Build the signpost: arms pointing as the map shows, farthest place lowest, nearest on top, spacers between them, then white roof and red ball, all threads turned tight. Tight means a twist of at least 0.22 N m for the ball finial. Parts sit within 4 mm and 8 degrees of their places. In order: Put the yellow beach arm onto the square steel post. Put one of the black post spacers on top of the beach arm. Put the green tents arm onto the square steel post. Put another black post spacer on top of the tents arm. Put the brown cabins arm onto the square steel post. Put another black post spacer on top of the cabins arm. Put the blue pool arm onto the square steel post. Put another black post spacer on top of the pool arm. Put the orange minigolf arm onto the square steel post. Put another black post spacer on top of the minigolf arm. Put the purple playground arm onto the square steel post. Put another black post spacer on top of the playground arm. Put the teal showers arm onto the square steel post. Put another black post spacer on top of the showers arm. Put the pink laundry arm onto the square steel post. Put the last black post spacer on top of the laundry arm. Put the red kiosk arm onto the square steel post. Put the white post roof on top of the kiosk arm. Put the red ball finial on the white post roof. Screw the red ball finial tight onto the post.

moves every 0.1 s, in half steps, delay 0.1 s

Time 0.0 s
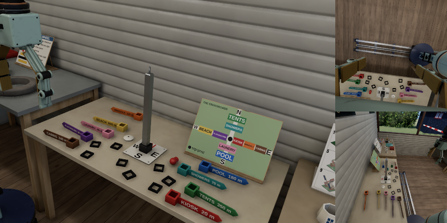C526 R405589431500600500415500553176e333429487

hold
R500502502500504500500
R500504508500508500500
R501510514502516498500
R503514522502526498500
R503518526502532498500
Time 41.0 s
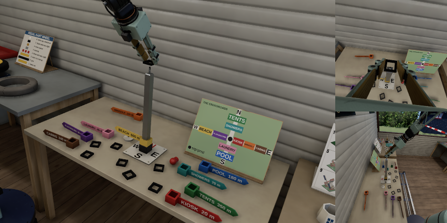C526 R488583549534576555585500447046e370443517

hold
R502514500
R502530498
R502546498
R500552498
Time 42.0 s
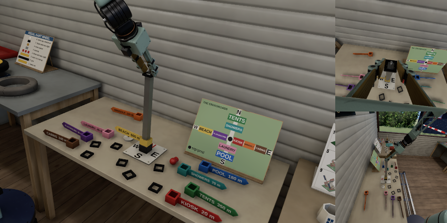C526 R488601549534576555585500447046e380451515

R500588500
R500596500
R500598498
R500596498
R500596500
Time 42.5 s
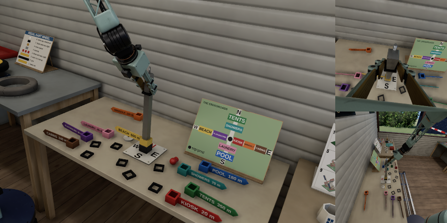C526 R488625549534576555585500447046e395465512

R500594500
R500596498
R500596500
R500596500
R500596500
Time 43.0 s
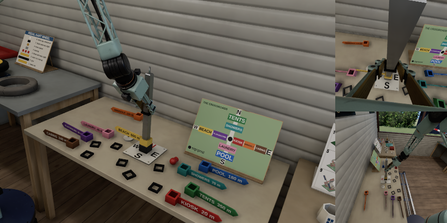C526 R488652549534576555585500447046e409483511

R500596498
R500594498
R500588500
R500572500
R500554500
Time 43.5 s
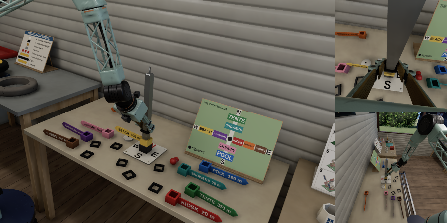C526 R488675549534576555585500447047e418499509

R500532498
R500518500
hold
hold
hold
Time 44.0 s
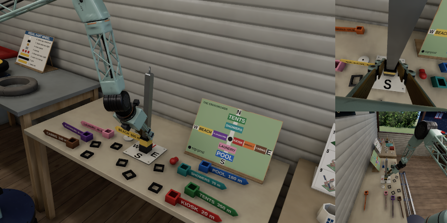C526 R488683549534576555585500447046e422507508

R500500500500500500519
hold
hold
R500500500
hold
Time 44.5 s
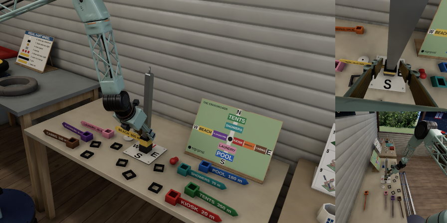C526 R488683549535576555585500447066e422506508

hold
R498494494
R493484486
R486468467500500502500
R481456443
R480458417500502502500
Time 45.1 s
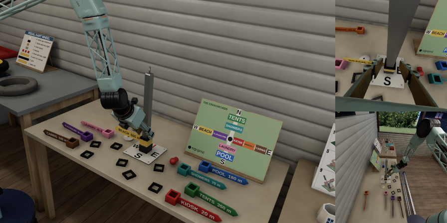C526 R485677542535577554584500446066e418500503

R491474401500504504500
R505496394500504506500
R521510393
R535518398498504504500
R551522406498504504500
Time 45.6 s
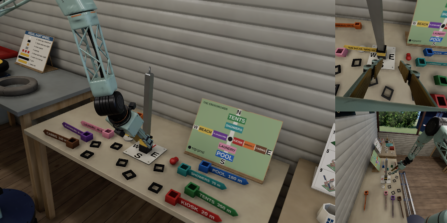C526 R488675514534578553583503444066e414502485

R566520415496504502500
R576522420496504500500
R582520426494504500500
R584522428
R586520432494504496500
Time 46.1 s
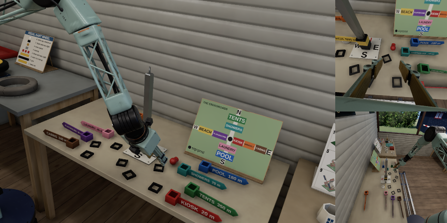C526 R508681492531580551582504443066e417518475

R588522432494506496500
R587522434
R585524434496504494500
R579522438496504494500
R569520449496504494500
